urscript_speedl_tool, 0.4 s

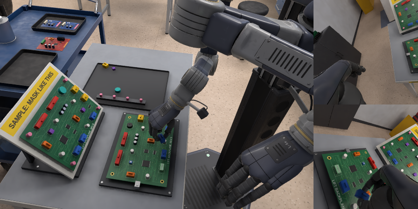R 40 673 519, 1 100 1, -90 1 -44, 7, tips 15 30 125, 16 59 125, 7 44 72, -10 41 65, -22 39 58. L 200 443 237, 0 100 0, 94 0 33, 96, tips 15 12 123, 21 -106 124, 4 -106 125, -13 -107 122, -28 -104 102. Base. Camera 751, 3 70 71, 100 -4 0

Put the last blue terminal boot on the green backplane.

speedl(in_tool([0.166, 0.064, -0.001, 0.00, 0.00, 1.15]), a=5) # right
rq_move(241) # right
set_thumb([0.000, 0.000, 0.000]) # right
set_index([0.000, 0.000, 0.000]) # right
set_middle([0.000, 0.000, 0.000]) # right
set_ring([0.000, 0.000, 0.000]) # right
set_little([0.000, 0.000, 0.000]) # right
speedl(in_tool([-0.002, 0.000, 0.001, 0.00, 0.00, 0.00]), a=5) # left
rq_move(0) # left
set_thumb([0.000, 0.000, 0.000]) # left
set_index([0.000, 0.000, 0.000]) # left
set_middle([0.000, 0.000, 0.000]) # left
set_ring([0.000, 0.000, 0.000]) # left
set_little([0.000, 0.000, 0.000]) # left
set_base([0.000, 0.000, 0.000])
